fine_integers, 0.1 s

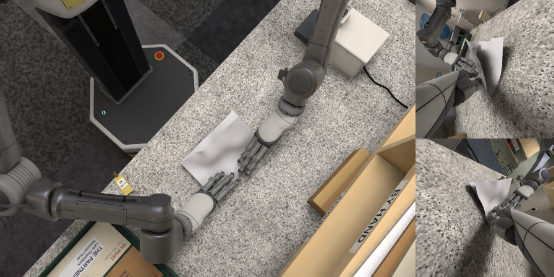R 606 -220 -14, 33 9 -94, -15 99 4, 38, tips 31 106 99, 29 154 103, 5 166 110, -19 156 105. L 633 32 20, 46 -7 -88, 27 96 7, 38, tips 30 -104 101, 28 -152 108, 5 -166 110, -19 -156 105. Camera 623 -233 953, -15 17 -97, 75 66 -1
60636,-21992,-1389,-1984,27908,955,3810,3080,10575,9910,2862,15427,10316,490,16583,11031,-1901,15619,10481,63342,3162,1959,3876,26274,9,3847,3037,-10436,10132,2842,-15230,10817,475,-16577,11040,-1876,-15650,10510

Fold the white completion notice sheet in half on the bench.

60646,-22078,-1562,-1999,27880,800,3924,3078,10468,10126,2962,15427,10315,495,16572,11045,-1905,15619,10478,63733,2476,2207,4236,25568,401,3857,3061,-10430,10136,2872,-15528,10418,481,-16504,11051,-1921,-15613,10545
